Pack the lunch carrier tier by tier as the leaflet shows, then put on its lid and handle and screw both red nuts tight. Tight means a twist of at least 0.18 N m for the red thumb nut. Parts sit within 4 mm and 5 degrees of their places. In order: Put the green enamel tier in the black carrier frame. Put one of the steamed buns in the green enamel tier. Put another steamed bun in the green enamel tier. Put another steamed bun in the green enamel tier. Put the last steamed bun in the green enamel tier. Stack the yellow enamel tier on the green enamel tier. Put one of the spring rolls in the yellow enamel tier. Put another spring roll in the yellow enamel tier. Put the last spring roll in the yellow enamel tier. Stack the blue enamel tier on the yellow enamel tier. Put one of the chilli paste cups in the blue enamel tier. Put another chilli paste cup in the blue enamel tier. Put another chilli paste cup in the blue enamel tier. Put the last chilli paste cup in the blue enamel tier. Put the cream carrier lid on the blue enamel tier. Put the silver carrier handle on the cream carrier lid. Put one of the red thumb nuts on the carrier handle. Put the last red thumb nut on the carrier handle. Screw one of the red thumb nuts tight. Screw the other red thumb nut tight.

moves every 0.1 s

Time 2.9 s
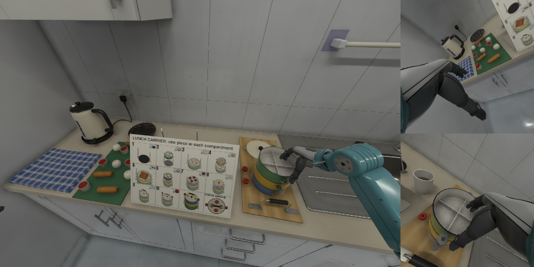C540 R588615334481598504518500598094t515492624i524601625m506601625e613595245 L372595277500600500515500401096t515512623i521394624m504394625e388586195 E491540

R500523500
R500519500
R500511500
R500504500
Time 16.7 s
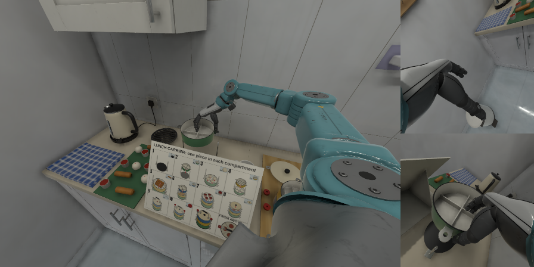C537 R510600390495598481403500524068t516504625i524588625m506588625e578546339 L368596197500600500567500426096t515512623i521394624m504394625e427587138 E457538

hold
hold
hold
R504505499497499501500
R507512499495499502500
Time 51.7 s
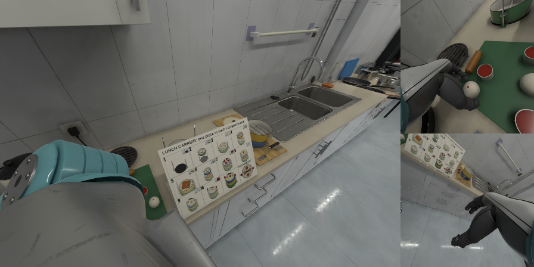C540 R643575225500600500490500599078t515500624i524593626m506593626e606540147 L398647335520597488500488401036t515489624i515418625m507456574e409586250 E549540

Li500505500
Lt500496500i500505500
Lt500497500i500505500
Lt500497500i500505500
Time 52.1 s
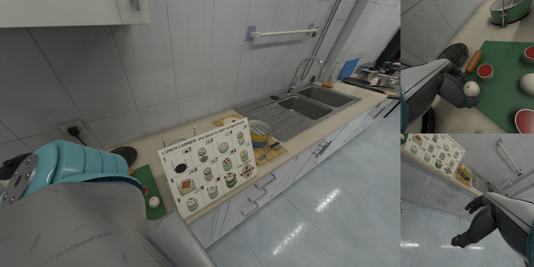C540 R643575225500600500490500599078t515500624i524593626m506593626e606540147 L398647335520597488500488401027t515483624i515424625m507456574e409586250 E549540

Lt500497500i500505500
Lt500496500i500505500
Li500505500
Lt500498500i500503500
Lt501497500i501505499m500500497
Li501504499
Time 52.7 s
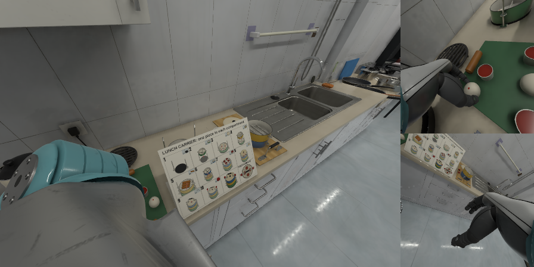C540 R643575225500600500490500599078t515500624i524593626m506593626e606540147 L398647335520597488500488401023t515481624i515429626m507456574e409586250 E549540

Lt501494499i501506499m500500497
Lt500494499m500500497
Lm500500497
Lm500500497
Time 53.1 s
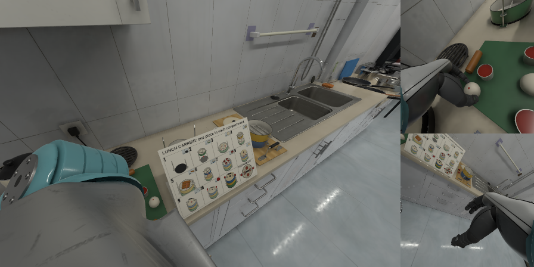C540 R643575225500600500490500599078t515500624i524593626m506593626e606540147 L398647335520597488500488401021t515480624i515430625m507456569e409586250 E549540

L502494501
L505483503
L513473506500501500500
L526467511500503500500
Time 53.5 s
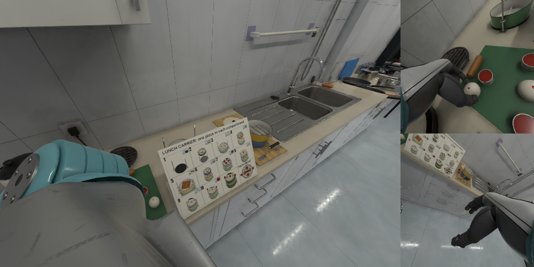C540 R643575225500600500490500599078t515500624i524593626m506593626e606540147 L400641336520597488499488401021t515479624i515430625m507456568e407585250 E549540

L536465515500504500500
L541466518500504500500e493498512
L542467518500504500500e493500518
L543467519500505499500e496507524
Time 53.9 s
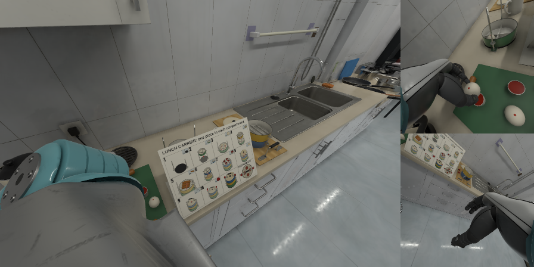C540 R643575225500600500490500599078t515500624i524593626m506593626e606540147 L416627343518597487494488401021t515479624i515430625m507456568e404583254 E549540

L543467519500505499500e499512530
L543468519500505499500e497509535
L543469520500504500500
L544472522499504500500
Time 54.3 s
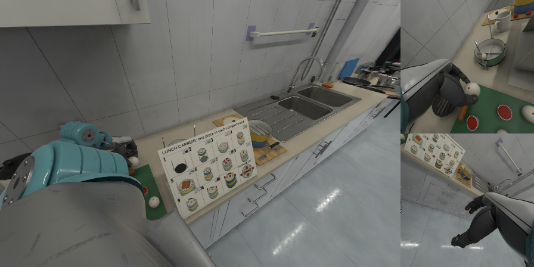C540 R643575225500600500490500599078t515500624i524593626m506593626e606540147 L434613351518597486487488402020t515479624i515431625m507456568e403586268 E549540

L545476525500505500500
L546480528500505499500
L546485530500505499500
L545490533500504500500
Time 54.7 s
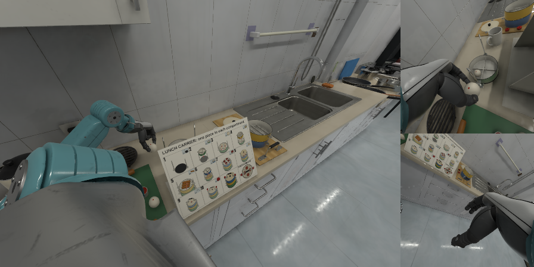C540 R643574225500600500490500599078t515500624i524593626m506593626e606540147 L453605362517597484480487403020t515479624i515431625m507456568e402584291 E549540

L544493534500504500500
L544496536500504499500
L544498536501505499500
L545499536501505499500
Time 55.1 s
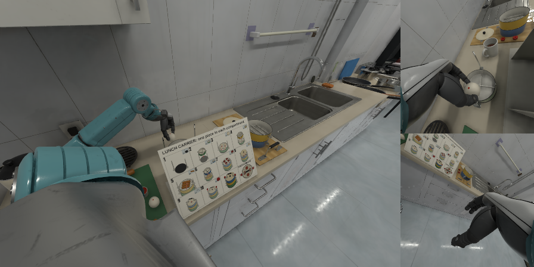C540 R643574225500600500490500599078t515500624i524593626m506593626e606540147 L472603376516597482474487404020t515479624i515431625m507456568e408577314 E549540

L541505534501504500500
L534515529501503500500e515475533
L524526520501502499500e511484520
L514534512t501495499e508498509
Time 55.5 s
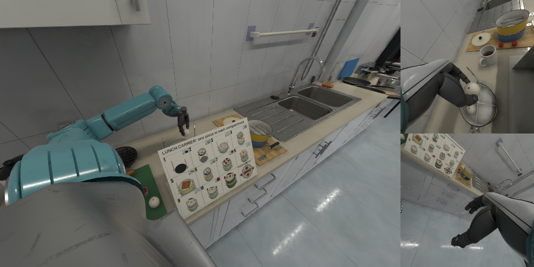C540 R643575226500600500490500599078t515500624i524593626m506593626e606540147 L486608388514597482470487406020t515479624i515431625m507456568e414567328 E549540

L507539505
L503540502
L501540500500501499500
L500540499
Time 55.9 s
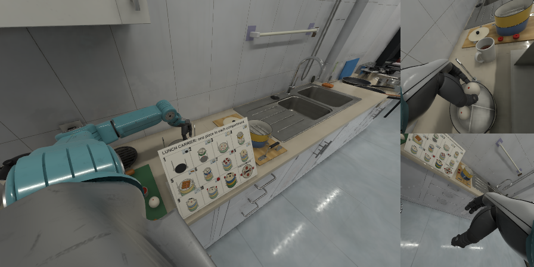C540 R643575225500600500490500599078t515500624i524593626m506593626e606540147 L488624389515597482469487406019t516478624i515431625m507456568e417572328 E549540

L500540500
L500540500
L500536500
L500530499
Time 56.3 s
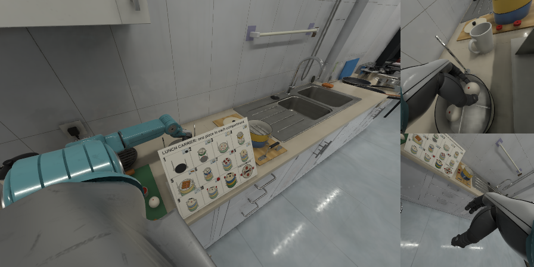C540 R643575225500600500490500599078t515500624i524593626m506593626e606540147 L488640389515597481469487406019t516478624i515431625m507456568e420579326 E549540

L500520500
L500509500
L500502500
hold
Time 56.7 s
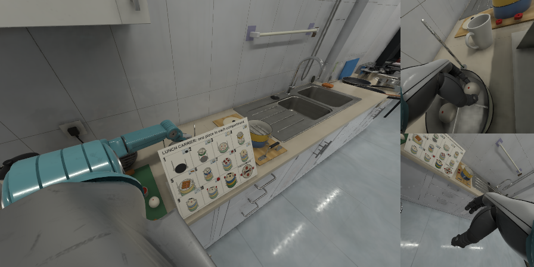C540 R643575225500600500490500599078t515500624i524593626m506593626e606540147 L488646389515597482469487406019t516478624i515431625m507456568e422582325 E549540

hold
L500501500
L501503499t500497500
Lt500499500i500501500
L500501500t500501500i500499500
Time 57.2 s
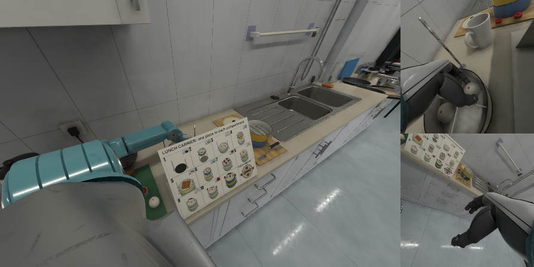C540 R643575225500600500490500599078t515500624i524593626m506593626e606540147 L488647389515597482469487406020t515479624i515431625m507456568e422583324 E549540

Lt500501500i500498500
Lt500502500i500498500
Lt500503500i500498500
Lt500505500i500494500m500500501
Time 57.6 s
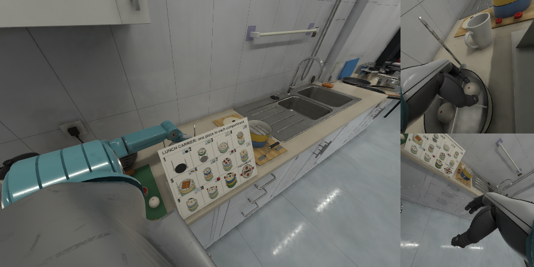C540 R643575225500600500490500599078t515500624i524593626m506593626e606540147 L488646389515597482469487406023t515481624i515428626m507456568e422583325 E549540

Lm500500504
Lt500502500m500500505
Lm500500504
L500498500m500500503
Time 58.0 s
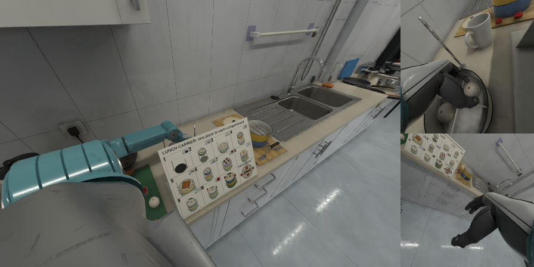C540 R643575225500600500490500599078t515500624i524593626m506593626e606540147 L488646389515597482469487406029t515484624i515423626m507457572e422583325 E549540

L500488500
L500476500
L500461500
L500451499
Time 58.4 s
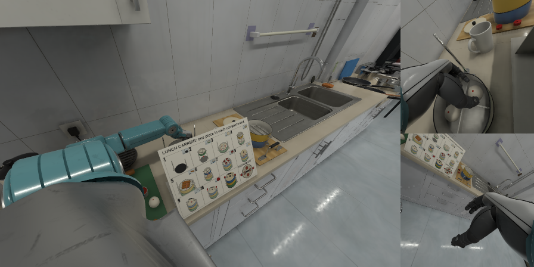C540 R643575225500600500490500599078t515500624i524593626m506593626e606540147 L488637389515597482469487406029t515484624i515423626m507457574e419578326 E549540

L499445498
L495445496500502500500t500503500i500497500
L485454487501507499500t500505500i500495500
L474466477502512499500
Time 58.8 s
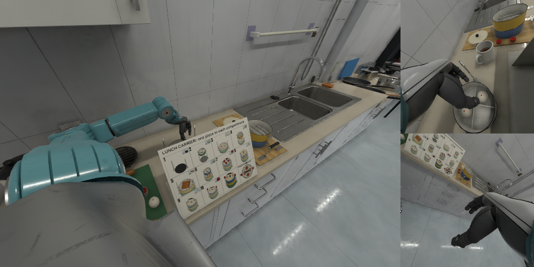C540 R643575225500600500490500599078t515500624i524593626m506593626e606540147 L485616387515597483465489407033t515486624i515420626m507457574e413569326 E549540

L463482469502515499500i500497500
L457495466502517498500
L454502464502518498500
L455504464503519498500
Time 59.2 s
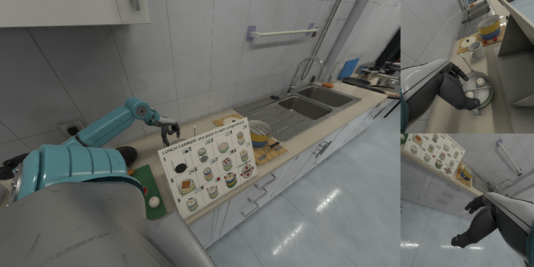C540 R643575225500600500490500599078t515500624i524593626m506593626e606540147 L469611373514598483445494417037t515489624i515417626m507457574e403576307 E549540

L457505463503519498500
L460507461503519498500
L467512459502520498500
L477518457502520497500
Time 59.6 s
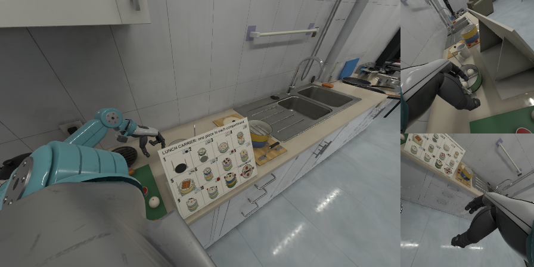C540 R643575225500600500490500599078t515500624i524593626m506593626e606540147 L452614358512598484424499435037t515489624i515417626m507457574e399580287 E549540

L488525456502520497500
L497529455501519496500
L504532455501519496500
L508533455501518497500
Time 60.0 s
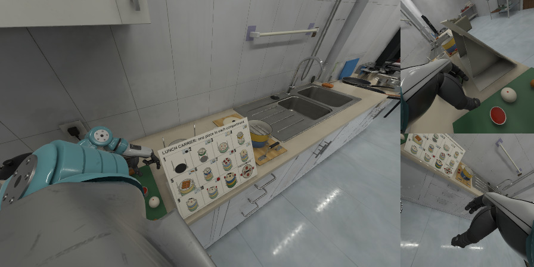C540 R643575225500600500490500599078t515500624i524593626m506593626e606540147 L450625339513598484409505458037t515489624i515417626m507457574e400583272 E549540

L510532458501517497500
L509529462501515497500
L507522471500512498500
L505515480500508499500
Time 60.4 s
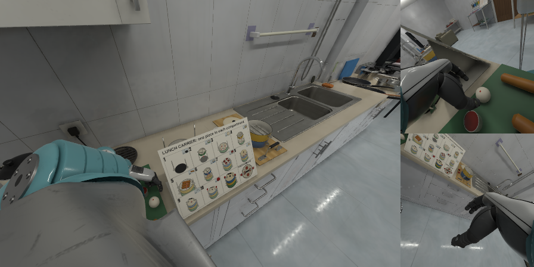C540 R643575225500600500490500599078t515500624i524593626m506593626e606540147 L453637323513598483403509479037t515489624i515417626m507457574e403585263 E549540

L502508490500504499500
hold
L500500500
hold
hold
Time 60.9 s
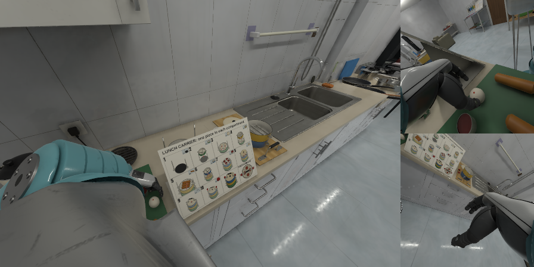C540 R643575225500600500490500599078t515500624i524593626m506593626e606540147 L454639321513597482402510482037t515489624i515417626m507457574e403585261 E549540

L500509500
L500517500
L500521500
L500518501
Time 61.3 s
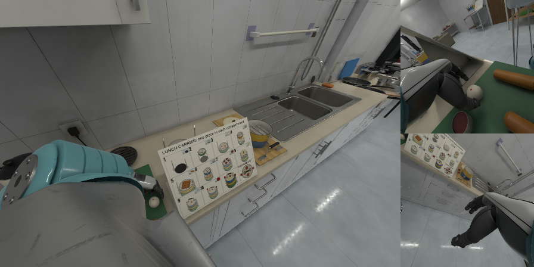C540 R643575225500600500490500599078t515500624i524593626m506593626e606540147 L454644321514597482402510482037t515489624i515417626m507457574e405587262 E549540

L500511500
hold
hold
Lt500496500i500502500
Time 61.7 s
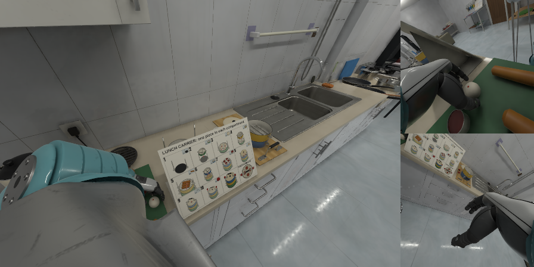C540 R643575225500600500490500599078t515500624i524593626m506593626e606540147 L454647321513597482402510482037t515489624i515417626m507457574e406588262 E549540

Lt500494500i500505500
hold
Lt500496500i500505500
Lt500497500i500505500
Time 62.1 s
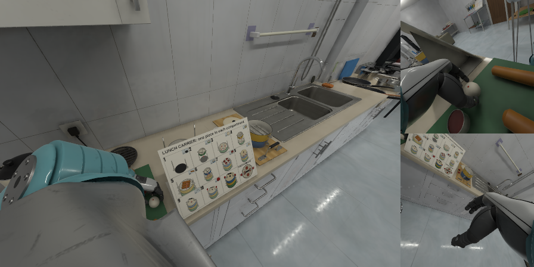C540 R643575225500600500490500599078t515500624i524593626m506593626e606540147 L454647321513598482402510482028t515483624i515423626m507457574e406588262 E549540

L500500500500501500500t500497500i500505500
Lt500497500i500506500
Lt500496500i500506500
Li500503500
Lt500498500i500503499
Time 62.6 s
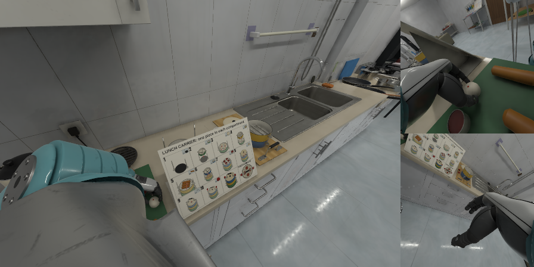C540 R643575225500600500490500599078t515500624i524593626m506593626e606540147 L454647321513597482402510483023t515480624i515428626m507457574e405588262 E549540

Lt500497500i500505499m500500497
Lt500495499i500506499
Lm500500497
Lm500500497
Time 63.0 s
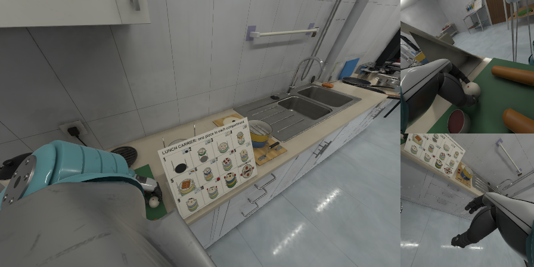C540 R643575225500600500490500599078t515500624i524593626m506593626e606540147 L454647321513598482402510483021t515480624i515430625m507456571e405588262 E549540

Lm500500497
hold
L500494502
L499482504
L497471513500501500500
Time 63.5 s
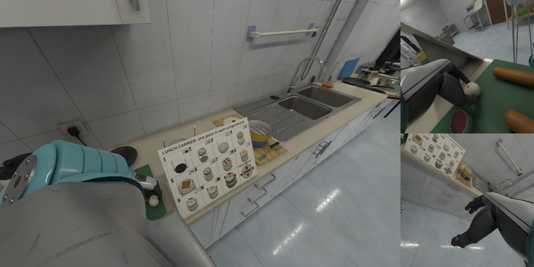C540 R643575225500600500490500599078t515500624i524593626m506593626e606540147 L454644322513598482402510483021t515479624i515430625m507456568e405587263 E549540

L493466527500502500500
L491464539500503500500
L490464544500503500500
L492465545500503500500
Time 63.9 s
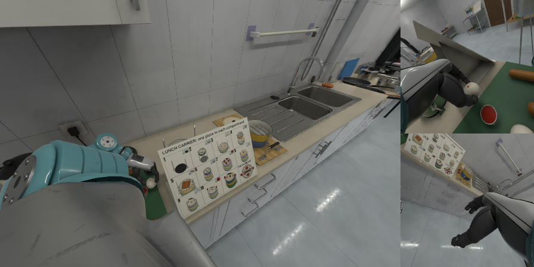C540 R643575225500600500490500599078t515500624i524593626m506593626e606540147 L450629336512598482401510487020t515479624i515430625m507457568e400583277 E549540

L495465546500503500500
L502467547500504500500
L511469547500504500500
L521472545500504500500
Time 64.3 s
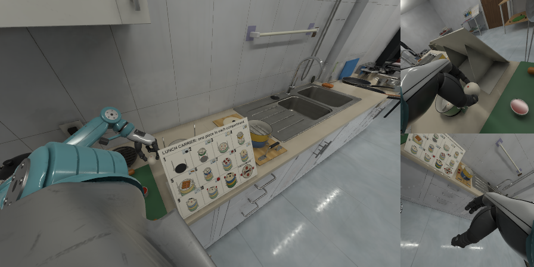C540 R643575225500600500490500599078t515500624i524593626m506593626e606540147 L451615355512597481401511492020t515479624i515431625m507457568e401578299 E549540

L529475542500504500500
L536479539501503500500e515476550
L541482537501503500500
L540489533501503500500
